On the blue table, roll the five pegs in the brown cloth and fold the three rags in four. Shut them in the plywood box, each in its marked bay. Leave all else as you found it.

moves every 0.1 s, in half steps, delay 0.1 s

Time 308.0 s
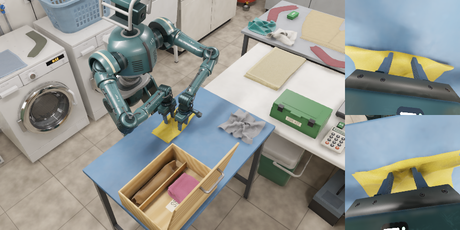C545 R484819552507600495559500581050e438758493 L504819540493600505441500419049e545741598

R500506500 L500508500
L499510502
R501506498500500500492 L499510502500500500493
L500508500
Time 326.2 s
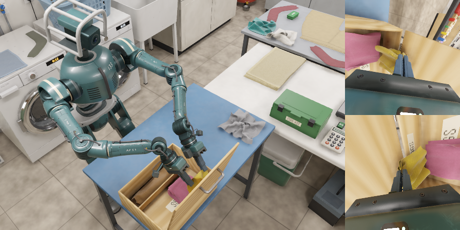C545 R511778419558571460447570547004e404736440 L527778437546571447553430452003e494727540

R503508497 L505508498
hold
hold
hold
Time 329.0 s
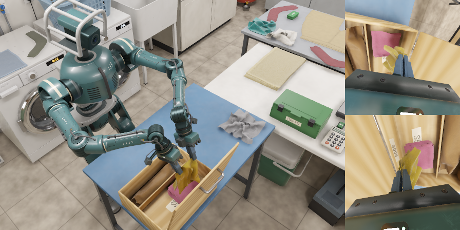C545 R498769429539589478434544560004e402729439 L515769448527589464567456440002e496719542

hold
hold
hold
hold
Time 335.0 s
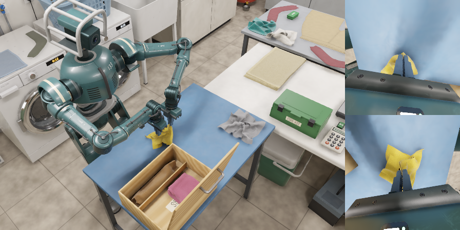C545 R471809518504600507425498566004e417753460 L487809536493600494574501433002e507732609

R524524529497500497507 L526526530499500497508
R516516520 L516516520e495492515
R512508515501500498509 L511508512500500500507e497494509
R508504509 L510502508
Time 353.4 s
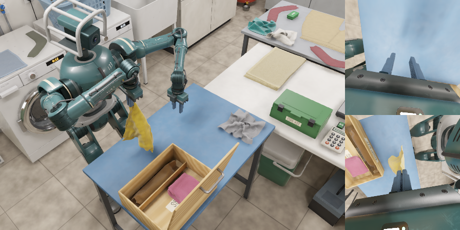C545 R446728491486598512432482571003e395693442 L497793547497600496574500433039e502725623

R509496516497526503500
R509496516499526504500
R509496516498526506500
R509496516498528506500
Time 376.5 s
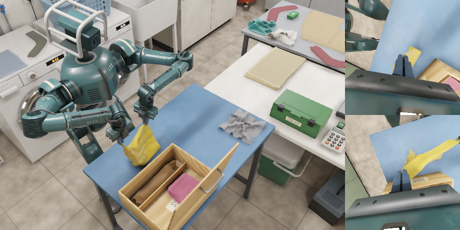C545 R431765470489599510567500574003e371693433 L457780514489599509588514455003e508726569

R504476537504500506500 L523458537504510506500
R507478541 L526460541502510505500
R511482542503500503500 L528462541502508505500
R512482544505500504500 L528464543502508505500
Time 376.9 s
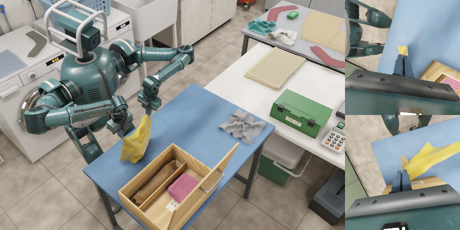C545 R432760477486598513567500574003e375690436 L461771522486598512584518449003e510722578

R512482544504500506500 L528466543502510505500
R512482546505500504500 L529464544503510503500
R514482547503500503500 L529464544503508503500
R512480544503500503500 L528464541502508505500
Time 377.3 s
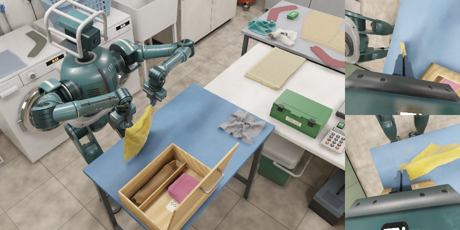C545 R434756487483597516567500574003e381688439 L467763531483598514580522444003e510721589

R512480544505500504500e530484525 L528466541502510505500
R513482542505500504500e528486524 L528466543502510505500
R513482542503500503500 L528464543502508505500e492488548
R512482540503500503500 L527468539502508505500e492490542
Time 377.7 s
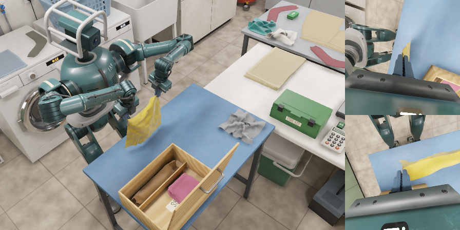C545 R437752496480596518567500574003e387685444 L473756540481597517575525439003e509719599

R509486530 L520476528503506503500e493488527
R506492519501500503500 L513486519503504503500e494490517
R503496510 L506492508
hold
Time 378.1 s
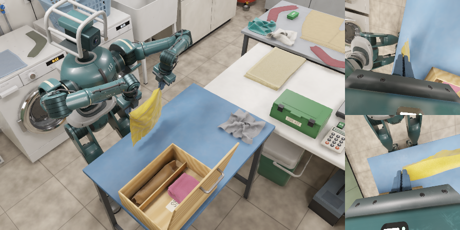C545 R439750502478596519567500574003e392684447 L477751546479596519572529437003e508717606

L500500500
hold
hold
hold
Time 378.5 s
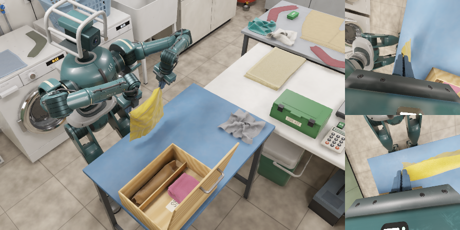C545 R439749503478596519567500574003e392684447 L477750547478596520572529437003e507717606

hold
hold
hold
hold
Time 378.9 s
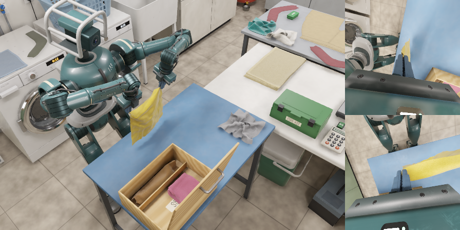C545 R439749503478596519567500574003e392684447 L477750547478596520572529437003e508717606

hold
hold
hold
hold
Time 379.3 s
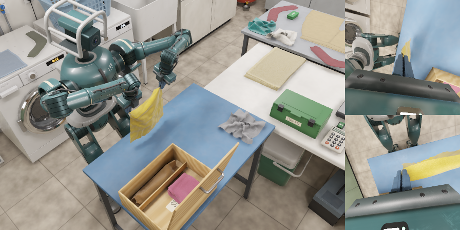C545 R439749503478596519567500574003e392684447 L477750547478596520572529437003e507717606

hold
hold
hold
hold
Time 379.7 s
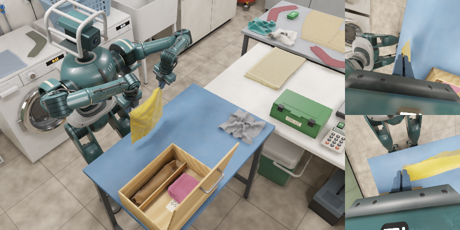C545 R439749503478596519567500574003e392684447 L477750547478596520572529437003e508717606

hold
hold
hold
hold
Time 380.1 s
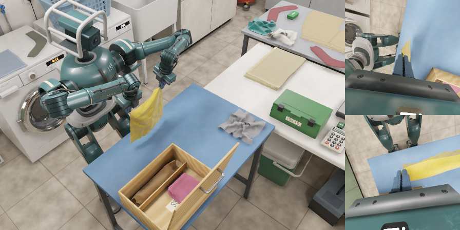C545 R439749503478596519567500574003e392684447 L477750547478596520572529437003e508717606

hold
hold
hold
hold
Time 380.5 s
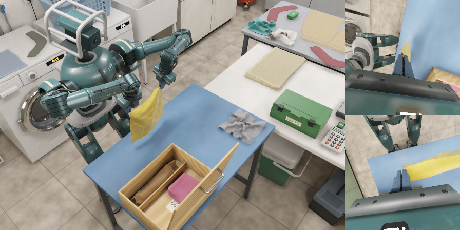C545 R439749503478596519567500574003e392684447 L477750547478596520572529437003e508717606

hold
R499502502 L501502503
R499506504 L502504505
R497510508 L504508508
R496514511 L502512511
R495516513 L504514514
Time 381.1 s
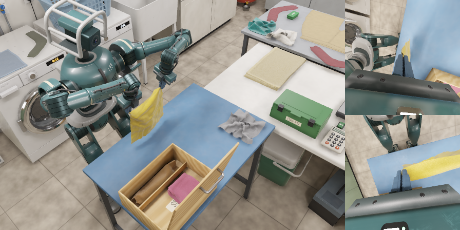C545 R439750503478596519567500575003e393684448 L478751548478596519572529437003e507717607

R497518514 L506516515
R497518514 L506516515
R495518513 L504514514
R495516513 L504514514
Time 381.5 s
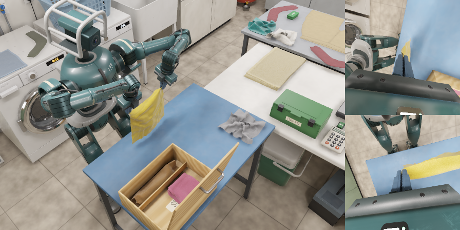C545 R438754506478596519567500575003e394685448 L479754551478596519572529437003e506719611

R495516513 L504514512
R499512510 L505510510
R500508506 L502506505
L501502503
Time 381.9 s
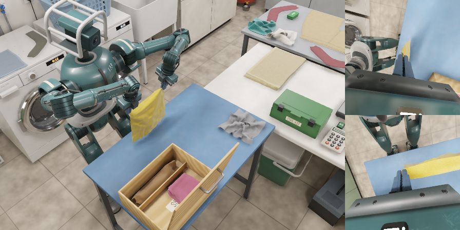C545 R437757509478596519567500575003e396686449 L479757553478596519572529437003e505721614

hold
R500500500
hold
hold
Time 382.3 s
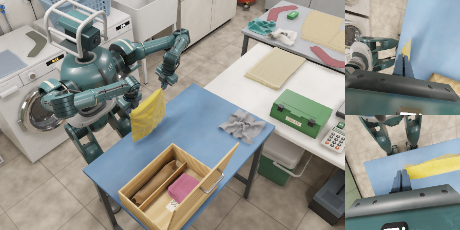C545 R437758509478596519567500575003e396686449 L480757553478596520572529437003e505721615

R501502498 L501502498
R504506495 L504506495
R511510491501500498500 L510512491500502500500
R517516487 L515518486
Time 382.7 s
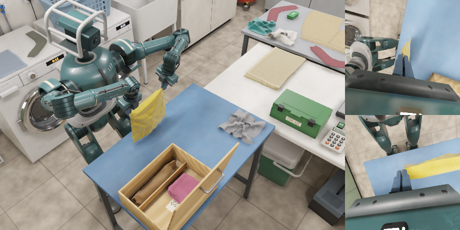C545 R438758509478596519567500575003e397686449 L480758553478596519572529437003e505721614

R521518482 L519520481498500499500
R522518478 L522518480498500499500
R525516477499500497500 L524516479
R525514477497500497500 L524516479499500497500
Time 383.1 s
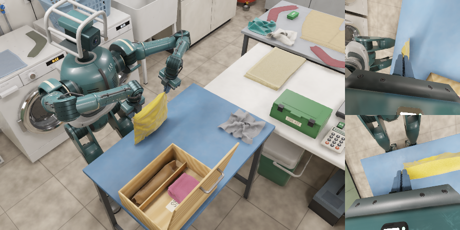C545 R442762505479596520567500575003e398689448 L484761550479596519571528436003e506722612

R524516479497500497500e508504503 L522516478497500497500
R524518479497500497500 L522518480495500496500
R524520479497500497500 L522520480495500496500
R524522479497500497500 L522522480
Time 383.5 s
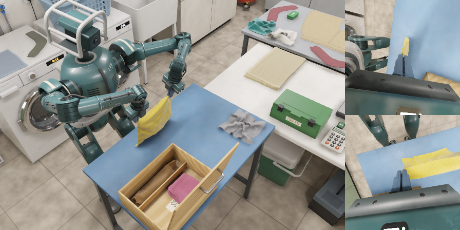C545 R447765501481596518567499575003e400691448 L488765545480596517572526435003e507724610

R522524480 L519524481498500495500
R521524482499500497500 L518524483496500494500
R518524483 L518524483496500494500
R518526483 L518526483495500496500
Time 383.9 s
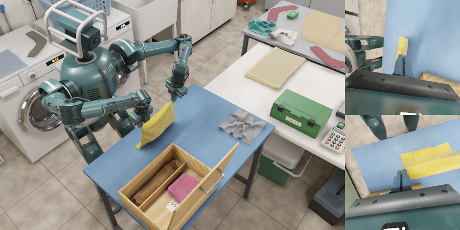C545 R451770497482597517566499575003e402694447 L493770541483597515572522435003e508725608

R519526481 L518526483495500496500e501502492
R521526482 L518526483496500494500
R520526484 L519524481496500494500
R518526483 L518526483495500496500
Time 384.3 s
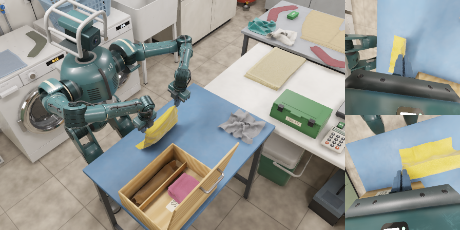C545 R455775493482597517567499575003e404698447 L497775538487598512573518434003e508726606

R519526481 L518526483495500496500
R519526481e511510506 L518526483496500494500
R518526483498500499500e513512506 L518526483494500494500
R520524484e511516504 L518526483494500494500
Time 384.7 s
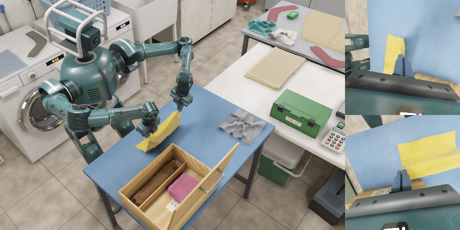C545 R459781490482597517566499575003e407702447 L500781534490599509574514434003e509728604

R520526484499500497500e510520501 L518526483494500494500
R521526482 L519526481494500494500
R519526481499500497500 L518526483494500494500
R519526481497500497500 L518524483494500494500
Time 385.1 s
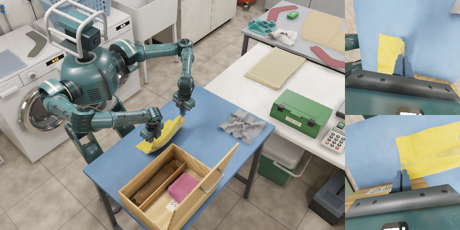C545 R464786486483597516566499575003e409706448 L504786531494600505574508433003e509730603

R518526483 L518526483494500494500
R518524485 L518524485494500494500
R515520486 L513520487496500494500
R510514491498502499500 L510512491
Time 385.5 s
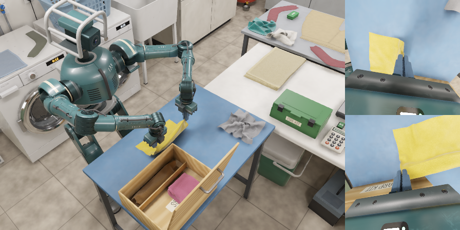C545 R467791483484598515566499575003e411710449 L508791528499600501574501433003e509732602

R506506496 L504506495499500497500
R503502499 L503502499
hold
hold
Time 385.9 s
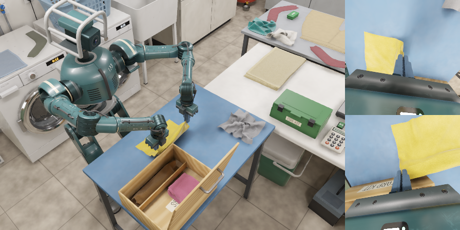C545 R469793481485598514567500574003e412711449 L509793526500600500574499433003e509733601

L500500500
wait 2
R497498503 L497500503
R494498506 L493500508
R487498513499498497500 L487498514
R481498519 L483498519
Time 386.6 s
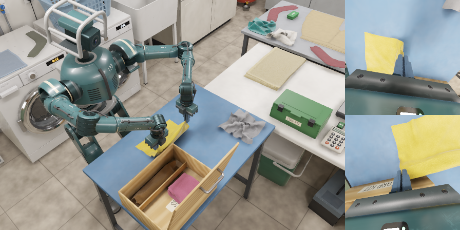C545 R468793482485598514567500574003e412711449 L509793527500600500574499433003e509733602

R478498522497500497500e492478499 L479498525502500501500e497492520
R478498522 L479498525e496492524
R478500522497500497500 L477500524e495492520
R478504522 L477504524e494502523
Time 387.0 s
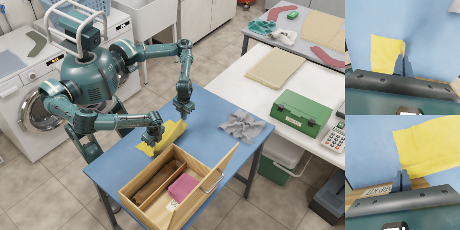C545 R464793486487598512566500575003e410707449 L505793531500600500574500433003e508732606

R478506522499500497500 L478506522e495500521
R478508522499500497500 L480508523
R476508521497500497500 L480508523499500502500
R476510521 L478510522
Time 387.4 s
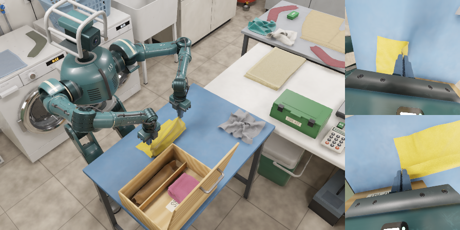C545 R459794490489599511566499575003e409705448 L500794536500600500574500433003e507732610

R476512521498500499500 L478512520
R478514520498500499500 L478514520
R479516518497500497500 L478516520
R479516518 L478516520
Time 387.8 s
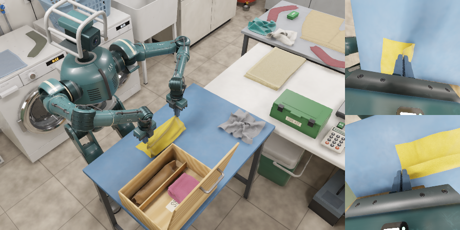C545 R455796495490599509566500575003e409704449 L496796541499600500574500433003e505733615

R479516518499500497500 L479516518
R481518519499500497500 L482518517
R481520519497500497500 L482520517
R482522517e512494515 L482522517
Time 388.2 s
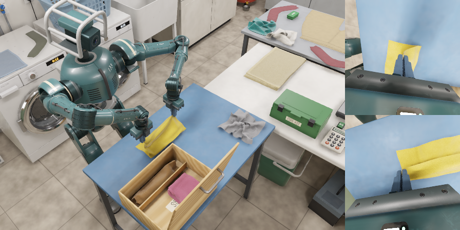C545 R450800499493599508566499575003e410703450 L491800544499600500574500433003e504734618

R482522515496500499500 L482522515
R482522515497500497500 L482524515
R484524516497500497500 L484524516
R485524514497500497500 L487524514
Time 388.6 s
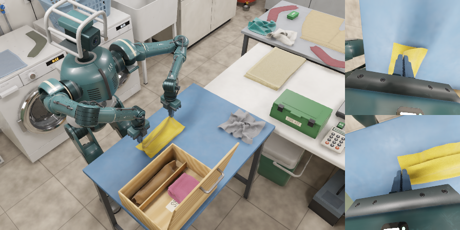C545 R447804502495600505566500575003e412702453 L487804548499600500574501433003e503735620

R485526512497500497500 L487526514
R485526512497500497500 L487526513
R489528509497500497500 L489528509
R491530508497500497500 L492530506
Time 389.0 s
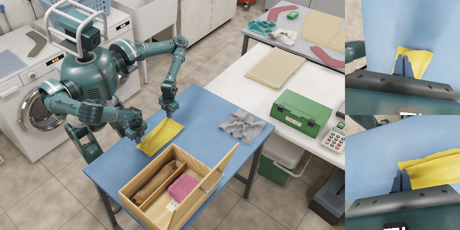C545 R444809505497600503566500575003e415703456 L485810551499600500575500433003e502737621

R496532505497500497500 L494530504
R497530503497500497500 L497528503
R499522502 L499522502
R499514502e503516497 L500514500
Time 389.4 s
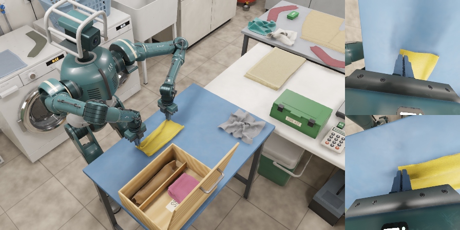C545 R442816506500600501566500575003e419706459 L483816552499600500574501433003e502739621

R500506500 L500508500
R501502498
hold
hold
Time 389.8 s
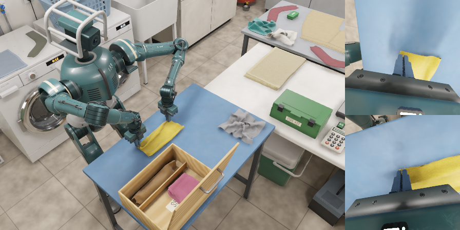C545 R442818506500600500566500575003e419708459 L483818552499600500574500433003e502739621

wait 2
R500496500 L500498500501500498500
R499490502 L500496500
R499482504 L500492500
R499478504498500499500 L500490500500498500500
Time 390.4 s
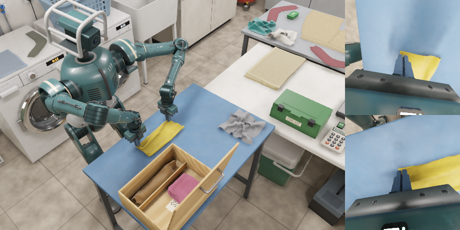C545 R442816506500600501566500575003e419708458 L483817552500600500574500433003e502739621

R497478503497502497500 L499490502
R496480505495502496500 L499490502
R496482505494500494500 L499490502
R494486506494498494500 L500492500
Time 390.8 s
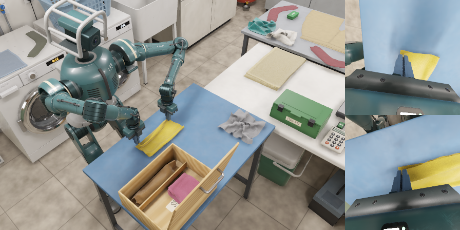C545 R442812507502600498567500574003e418704459 L483815552500600500575500434003e502739621

R494498506 L500498500
R494510506499500497500 L497504501
R492520506 L497508501
R492522506 L497510501
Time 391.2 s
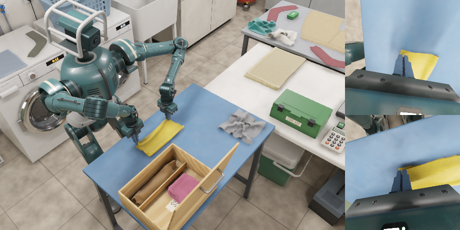C545 R440812508506600496567500575003e419702461 L483815552500600500575500434003e502738622

R494522504501500503500 L499510502
R497522501503500503500e502528488 L499512502
R498518499503500503500e498532482 L499510502
R498514499503500503500e496528482 L498508499
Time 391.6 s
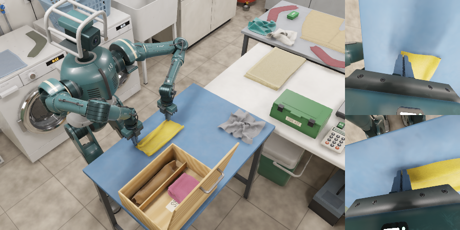C545 R439817509504600497566500575003e420707461 L483817553500600500575500434003e502739621

R497508501e499516491 L500504500
Re499506496
hold
hold
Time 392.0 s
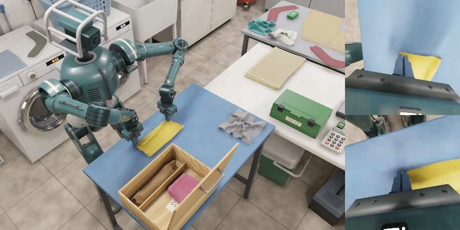C545 R439818509503600498566500575003e420710459 L482818553500600500575500434003e502739621

R500500500500500500505 L500500500500500500505
hold
R500500500500500500507 L500500500500500500507
hold
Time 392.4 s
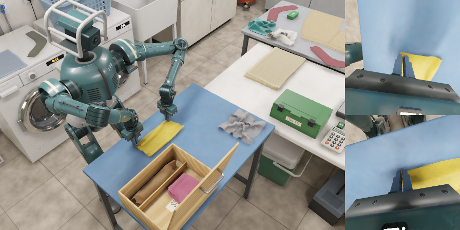C545 R439818509503600498566500575010e420710459 L482818553500600500575500434010e502739621

R500500500500500500507 L500500500500500500507
hold
R500500500500500500507 L500500500500500500506
hold
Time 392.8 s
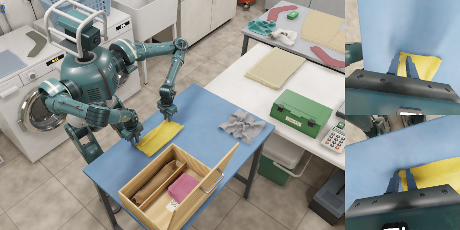C545 R439818509503600498566500575024e420710459 L482818553500600500575500434024e502739621

R500500500500500500504 L500500500500500500505
R502498501 L500498500
R502496501 L500496500
R500492500 L500492500
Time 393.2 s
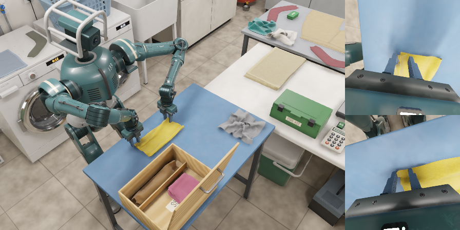C545 R439818509503600498566500575030e420710459 L482818553500600500575500434031e502739621

R498488499500500500504 L500490500500500500503
R500488500 L500488500
R500490500 L500488500
R500494500
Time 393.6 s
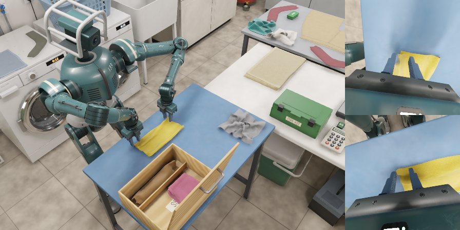C545 R439816509503600498566500575034e419709459 L482815553500600500575500434034e501739622

hold
hold
R500494500 L501494496500506500500
R502486501499500502504 L504486495500512500505
R503476503501500503500 L510472491500520500500
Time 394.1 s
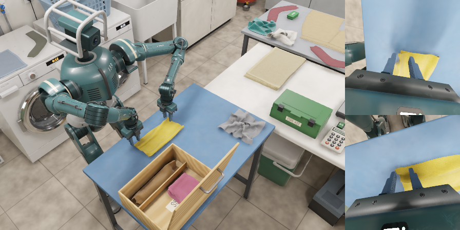C545 R439815509503600498566500575034e419708458 L483815552500600500574500433034e502738622

R504468506503500503503 L515464486501528498506
R504466506 L517460482501532498500
R507468504501502503500 L515464482500534500500
R508476507 L515474482500536500500
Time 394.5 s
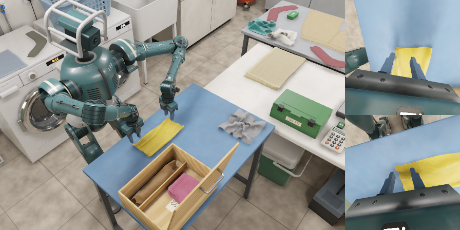C545 R440809510501600499566500575041e417705457 L485808550501600500561500421042e502736621

R510486508502500501503 L515486482500536500500
R510492508 L515492480500534500500e509492486
R510494508498500499500 L513494479500534500503e509492480
R512496508 L513496479500534500500
